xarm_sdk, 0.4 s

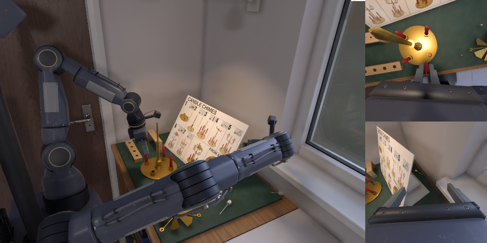R 747 -86 223, 38 75 -54, 89 -46 0, 110. L 389 187 147, 19 -4 -98, -25 -97 -1, 13. Base. Camera 133 -667 717, 40 80 -44, 90 -44 2
right.set_servo_cartesian([747.1, -85.6, 222.8, 180.0, -57.2, 62.8])
right.set_gripper_position(850)
left.set_servo_cartesian([389.2, 187.1, 147.3, -179.7, -11.5, -14.6])
left.set_gripper_position(97)
base.move(0.0, 0.0, 0.0)

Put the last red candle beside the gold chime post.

left.set_servo_cartesian([408.5, 166.3, 110.5, -179.9, -11.7, -14.5])
left.set_gripper_position(66)
base.move(-0.1, -0.2, 0.0)
